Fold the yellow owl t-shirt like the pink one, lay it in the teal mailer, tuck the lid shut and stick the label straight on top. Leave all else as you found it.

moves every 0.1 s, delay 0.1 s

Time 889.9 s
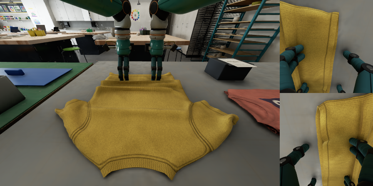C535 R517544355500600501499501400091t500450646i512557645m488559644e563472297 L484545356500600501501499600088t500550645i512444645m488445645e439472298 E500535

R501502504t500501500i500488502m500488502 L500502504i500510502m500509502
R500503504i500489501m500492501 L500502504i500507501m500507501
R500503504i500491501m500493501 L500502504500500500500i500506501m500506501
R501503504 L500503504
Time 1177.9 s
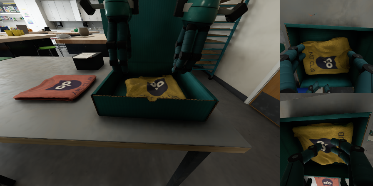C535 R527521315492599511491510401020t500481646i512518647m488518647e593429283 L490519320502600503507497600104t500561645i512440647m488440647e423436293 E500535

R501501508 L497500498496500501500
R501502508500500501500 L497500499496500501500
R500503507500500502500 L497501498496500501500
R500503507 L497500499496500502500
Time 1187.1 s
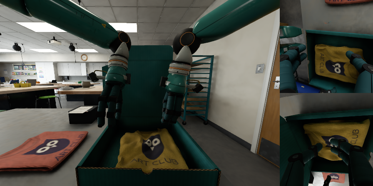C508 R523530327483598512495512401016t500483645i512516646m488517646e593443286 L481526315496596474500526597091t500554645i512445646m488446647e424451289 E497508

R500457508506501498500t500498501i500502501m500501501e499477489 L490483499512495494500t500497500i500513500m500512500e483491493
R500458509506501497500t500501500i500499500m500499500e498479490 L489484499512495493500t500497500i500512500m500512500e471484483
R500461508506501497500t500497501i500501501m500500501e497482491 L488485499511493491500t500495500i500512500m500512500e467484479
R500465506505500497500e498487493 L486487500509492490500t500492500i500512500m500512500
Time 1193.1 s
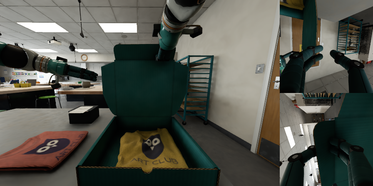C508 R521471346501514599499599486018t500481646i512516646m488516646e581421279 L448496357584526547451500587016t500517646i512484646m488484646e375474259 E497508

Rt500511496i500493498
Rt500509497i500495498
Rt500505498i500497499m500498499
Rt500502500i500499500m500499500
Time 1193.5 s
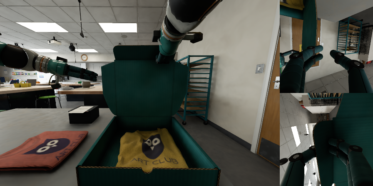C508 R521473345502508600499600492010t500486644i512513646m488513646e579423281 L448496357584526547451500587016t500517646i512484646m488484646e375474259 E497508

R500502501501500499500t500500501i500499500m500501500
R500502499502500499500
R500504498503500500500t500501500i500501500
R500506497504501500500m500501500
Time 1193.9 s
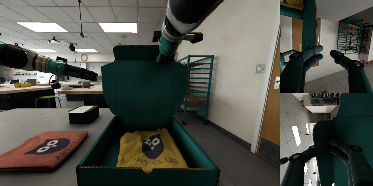C508 R521473345502506600500600494013t500483646i512513646m488514646e579423281 L448496357584526547451500587016t500517646i512484646m488484646e375474259 E497508

R501507496504501499500t500502499m500502500
R501509496505500499500
R501509496505500499500t500504499m500501500
R501510497504501499500t500507498i500498500m500498500
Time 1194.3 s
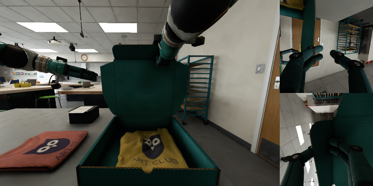C508 R521474343501500600499600500016t500481646i512514646m488515646e576425284 L448496357584526547451500587016t500517646i512484646m488484646e375474259 E497508

R501511497504501499500t500510497i500496499m500495499
R501511498504501499500t500510497i500495499
R501511499504501499500i500498499
R501512500504501499500t500504498i500501500m500501500
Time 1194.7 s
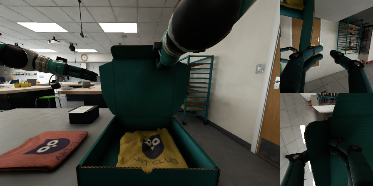C508 R521477341501493600500600507009t500485645i512510645m488512645e573429287 L448496357584526547451500587016t500517646i512484646m488484646e375474259 E497508

R501513501504500499500t500502499i500503501m500503501
R501514502t500502500i500504502m500504502
R501513502502501499500i500503501m500503501
R501511502t500510498i500499500m500499500
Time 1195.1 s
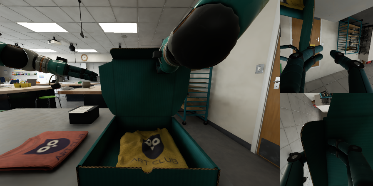C508 R521480341501488599499599512015t500480646i512512645m488513645e570433289 L448496357584526547451500587016t500517646i512484646m488484646e375474259 E497508

R501511502501501499500t500505499i500503501m500502501
Rt500507498
Rt500509498
Rt500512497m500501500
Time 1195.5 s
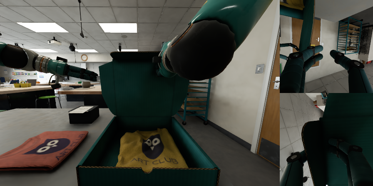C508 R521482340501485599499599515022t500475647i512514646m488514646e569435291 L448496357584526547451500587016t500517646i512484646m488484646e375474259 E497508

Rt500514496
R501504501t500509497i500496500m500495500
R501497499498501499500t500506498i500495500e501493497
R501490497497501499500t500505498i500495500m500495500e503487493
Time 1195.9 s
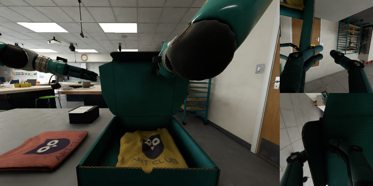C508 R521482340501485599499599515020t500476647i512514647m488514647e569435291 L448496357584526547451500587016t500517646i512484646m488484646e375474259 E497508

R501492498t500503499i500495500m500494500
Ri500495500m500495500
Ri500495500m500495500
Ri500497500m500498500
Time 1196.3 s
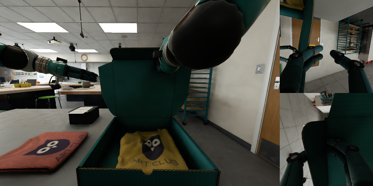C508 R521480339502488599500599512013t500478646i512508647m488508647e570432289 L448497357584526547451500587016t500517646i512484646m488484646e375474259 E497508

Rt500512496i500493497m500493497
Rt500523490i500486492m500485492
Rt500529485i500482489m500480488
Rt500523488m500483490
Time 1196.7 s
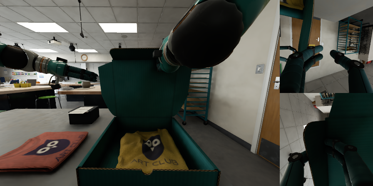C508 R521480339502488599500599512001t500485644i512503645m488503645e570432289 L448497357584526547451500587016t500517646i512484646m488484646e375474259 E497508

Rt500522489i500483491m500482491
Rm500482491
hold
Rm500482490
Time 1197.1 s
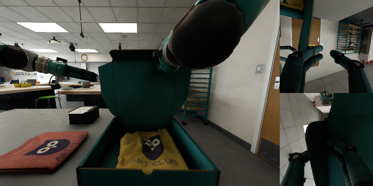C508 R521480339502488599500599512000t500486643i512502644m488502645e570432289 L448497357584526547451500587016t500517646i512484646m488484646e375474259 E497508

hold
R500500503501500500500
R501500506502500500500
R501500509504500500500
R500500511504500500500
R500500512504500500500
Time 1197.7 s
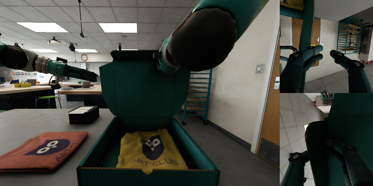C508 R521480341502486599500599514000t500486643i512502644m488502645e570433289 L448497357584526547451500587016t500517646i512484646m488484646e375474259 E497508

R500501512504500500500
R500501512504500500500
R500501512503500500500
R501501513503500500500
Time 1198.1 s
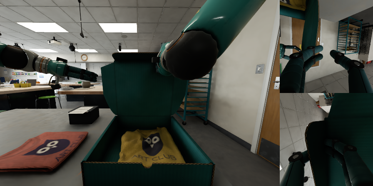C508 R521480347502481598500598519000t500486643i512502645m488502645e569435290 L448497357584526547451500587016t500517646i512484646m488484646e375474259 E497508

R501501513504500500500
R501502512504500500500
R500503512504500500500
R500503512504500500500e503514506
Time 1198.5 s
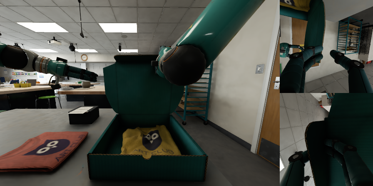C508 R521480352502477597500597523000t500486643i512502644m488502645e569437291 L448497357584526547451500587016t500517646i512484646m488484646e375474259 E497508

R500504512504500500500e505515506 Le500498501
R500505510503500499500e504513505
R500504507e503510503
R500505504501500500500
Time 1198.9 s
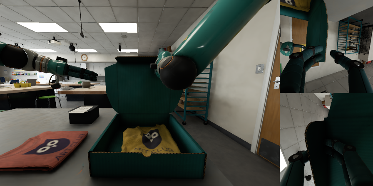C508 R521480357502471596501596529000t500485644i512501644m488501645e570442293 L448496357584525547451500587016t500517646i512484646m488484646e375473259 E497508

hold
hold
hold
R500502501496499500500t500518492i500489494m500488493
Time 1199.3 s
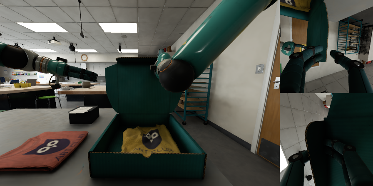C508 R521480358502470595500595530000t500485644i512501644m488501644e571443294 L448496357584526547451500587016t500517646i512484646m488484646e375473259 E497508

R500499500492499500500t500506498i500496498m500496498
R500496497489499500500t500499500i500501500m500501500
R500494493488499500500t500498500i500502500m500502500
R500492491490500500500t500498500i500503500m500503500
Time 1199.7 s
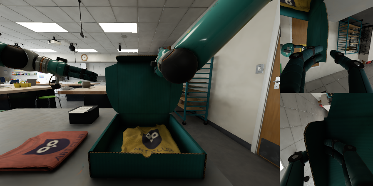C508 R521479357501480598500598520001t500484644i512502645m488502645e574439292 L448496357584526547451500587016t500517646i512484646m488484646e375473259 E497508

R500491490493500500500t500497500i500504500m500504500
R499492490494500500500t500489500i500519501m500519501
R499493490495500500500t500487500i500522501m500522501
R500494490496500500500t500487500i500522501m500522500
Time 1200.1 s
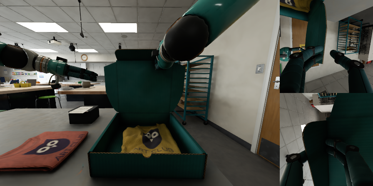C508 R521476353501493600500600507014t500478645i512509645m488509645e578433288 L448496357584526547451500587016t500517646i512484646m488484646e375473259 E497508

R501496490496500500500t500494501i500508501m500508501
R501495490496500500500t500500501i500500501m500500501
R501494490496500500500t500503501i500496501m500496501
R501496490497500500500t500503500
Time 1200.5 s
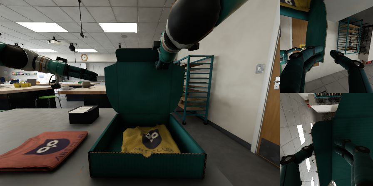C508 R521474349501499600500600501042t500467645i512526646m488527646e580429285 L448496357584526547451500587016t500517646i512484646m488484646e375473259 E497508

R502498489497500500500i500498500m500498500
R504499490497500500500e504494494
R505499490497500500500t500501500e505492493
R506500490497500500500t500502500
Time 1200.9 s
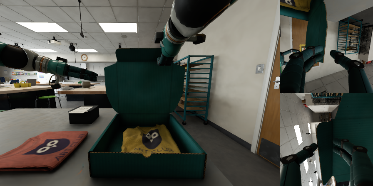C508 R522473344501504600500600496037t500469646i512523647m488523647e582426282 L448496357584526547451500587016t500517646i512484646m488484646e375473259 E497508

R506499491497500500500t500504500
R506501494t500506500
R504500496499500500500
hold
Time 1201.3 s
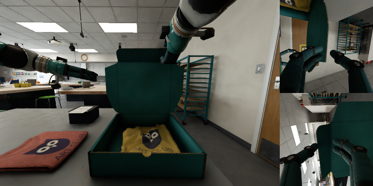C508 R525473341501508600500600492033t500473646i512523647m488523647e585425280 L448496357584526547451500587016t500517646i512484646m488484646e375473259 E497508

hold
R500500500
hold
R500499500499500500500t500504500i500496500m500496500
R499495502497500500500t500506499i500496499m500496499
R498491504494500500500t500503500i500497500m500497500
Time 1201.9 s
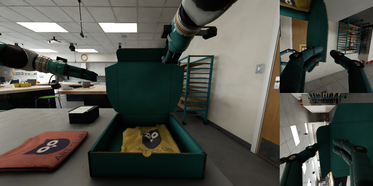C508 R525472340501509600500600491027t500478646i512522647m488522647e587424279 L448496357584526547451500587016t500517646i512484646m488484646e375473259 E497508

R497487508489501500500t500506498i500495499m500495499
R496484511485501501500t500512496i500490497m500490497
R495487513484500501500t500499500i500499500m500500501
R495493515485499500500i500503501m500503501
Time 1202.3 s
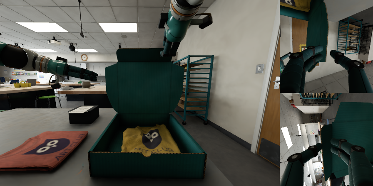C508 R524468343502524597500597476015t500484644i512516646m488516646e589420274 L448496357584526547451500587016t500517646i512484646m488484646e375473259 E497508

R496501518488499500500i500505502
R496506519492500500500t500497501
R497508515495500500500
R499507510497500500500
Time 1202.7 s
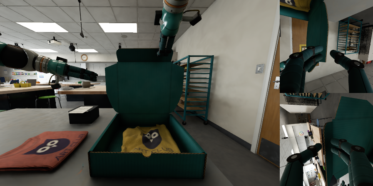C508 R522468350501541591500591459021t500480645i512519647m488519647e588419274 L448496357584526547451500587016t500517646i512484646m488484646e375473259 E497508

R500504505
hold
hold
Rt500503500i500496500m500496500
Rt500504500i500495500m500495500
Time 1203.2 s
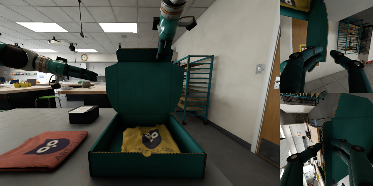C508 R522470353501543590500590457022t500480645i512519647m488519647e588420275 L448496357584526547451500587016t500517646i512484646m488484646e375473259 E497508

Rt500504500i500495500m500495500
Rt500504500i500495500m500495500
Rt500504500i500495500m500495500
Rt500504500i500495500m500495500
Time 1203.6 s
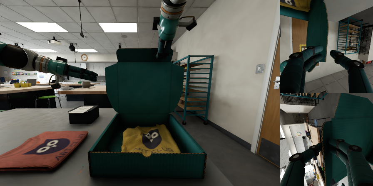C508 R522470353501543590500590457011t500485645i512513647m488513647e588420275 L448496357584526547451500587016t500517646i512484646m488484646e375473259 E497508

Rt500504501i500494500m500495500
Rt500504501i500494500m500495500
Rt500505500i500494500m500495500
Rt500503498i500497498m500498499
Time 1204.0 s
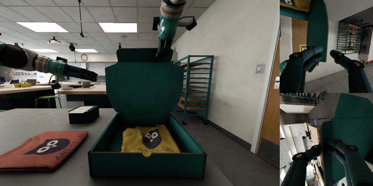C508 R522470353501543590500590457003t500489646i512508648m488508647e588420275 L448496357584526547451500587016t500517646i512484646m488484646e375473259 E497508

Rt500508495i500494496m500495497
Rt500512493i500490494m500492495
Rt500513494m500491496
hold
hold
hold
Rt500511495
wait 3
R500502498503500500500
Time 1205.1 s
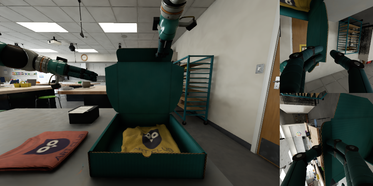C508 R522470353501544590500590456000t500490645i512508646m488507646e588420275 L448496357584526547451500587016t500517646i512484646m488484646e375473259 E497508

R500504497506500500500
R501508495509500500500e497503504
R500510494512500500500
R500512494513500500500
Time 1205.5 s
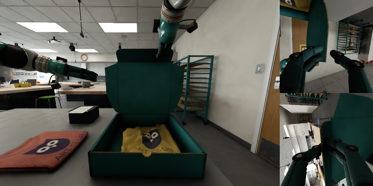C508 R522471352501536593500593464000t500490645i512507646m488507646e587421276 L448496357584526547451500587016t500517646i512484646m488484646e375473259 E497508

R500513495513500500500
R500514497513500499500
R501515498513500499500
R500516499513500500500
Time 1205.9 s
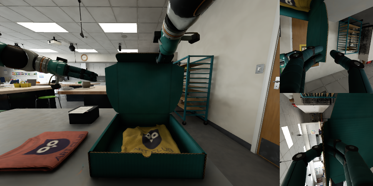C508 R522475350501517599500599483000t500490645i512506646m488506646e584426281 L448496357584526547451500587016t500517646i512484646m488484646e375473259 E497508

R500516500513500500500
R501516501513500500500
R501516503512500500500e483519514
R500516504511500499500
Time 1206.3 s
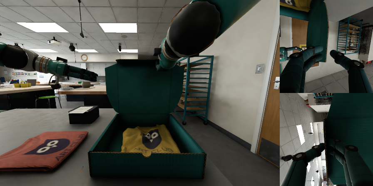C508 R522480350500496600499600504000t500490645i512506646m488506646e579434288 L448496357584526547451500587016t500517646i512484646m488484646e375473259 E497508

R500515505510500499500
R501515506508501499500
R500514506507501500500
R500513506505500500500
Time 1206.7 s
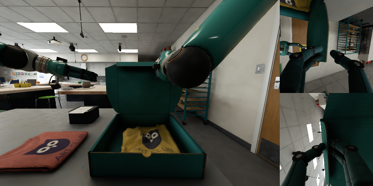C508 R522484351501480598500598520000t500490645i512506646m488506646e573442293 L448497357584526547451500587016t500517646i512484646m488484646e375473259 E497508

R500511505503500499500e500516506
R500507503501500499500i500493497
hold
hold
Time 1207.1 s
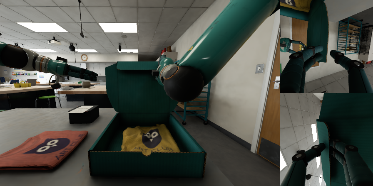C508 R522486353501473596500596527000t500490645i512506646m488506646e572446295 L448496357584526547451500587016t500517646i512484646m488484646e375472259 E497508

hold
R500502499497500500500t500509496i500495498m500495497 Lt500503500i500497500m500497500
R500500498495500500500t500503499i500498499m500498499
R500496496493500499500t500499500i500501500m500501500
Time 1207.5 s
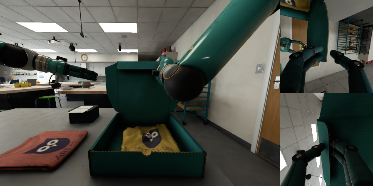C508 R522486353501474597499597526000t500490645i512506646m488506646e572446295 L447496357584526547451500587017t500518646i512484646m488484647e375473259 E497508

R500494495491500499500t500498500i500502500m500502500
R500491495490501500500t500497500i500504500m500504500
R500491495490501500500t500497499i500505500m500505500
R501491494491500500500t500493499i500511500m500511500
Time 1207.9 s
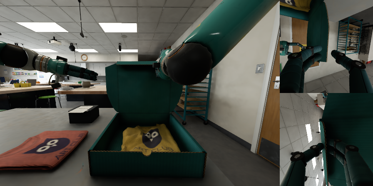C508 R522482350501487599500599513007t500484646i512509646m488509646e577438291 L448496357584526547451500587022t500520646i512481646m488481647e375473259 E497508

R501492492492500500500t500493499
R502494491494500500500t500494499
R503496490496500500500t500496499
R502498492497500500500t500498500
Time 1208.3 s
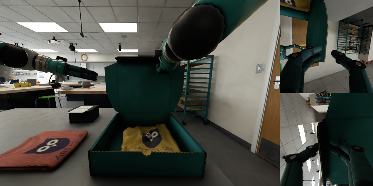C508 R522480347501497600500600503024t500477645i512518646m488518646e580434288 L448496357584526547451500587022t500520646i512481646m488481647e375473259 E497508

R501499494
R501500497t500501500
Rt500502500
Rt500503500
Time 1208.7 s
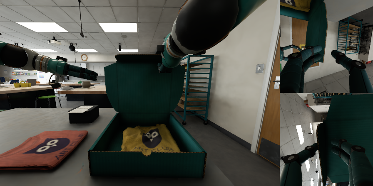C508 R523479344501500600500600500027t500474645i512519646m488519646e581433287 L448496357584526547451500587022t500520646i512481646m488481647e375473259 E497508

Rt500504500
hold
Rt500504500
hold
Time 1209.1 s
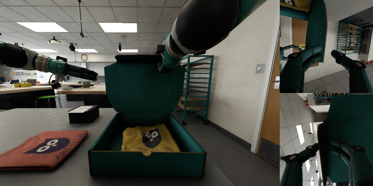C508 R523479344501499600500600501025t500477645i512519646m488519646e581433287 L448496357584526547451500587022t500520646i512481646m488481647e375473259 E497508

Rt500503500
hold
hold
hold
